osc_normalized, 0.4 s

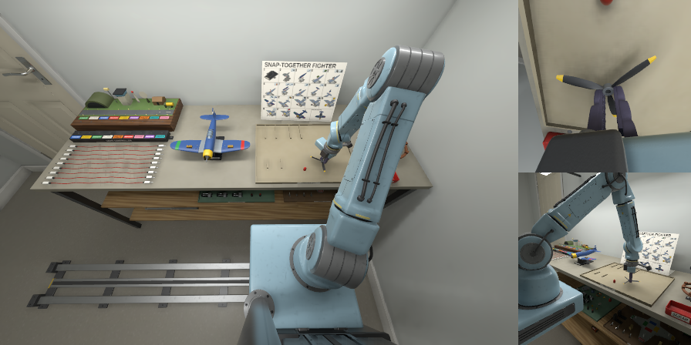R 497 -136 45, 0 0 -100, 86 50 0, 12. Base. Camera 8 184 722, 53 0 -85, -1 -100 0

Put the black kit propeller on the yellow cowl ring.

[-0.001, 0.000, 0.021, 0.000, 0.000, 0.000, 1.00, 0.000, 0.000, 0.000]
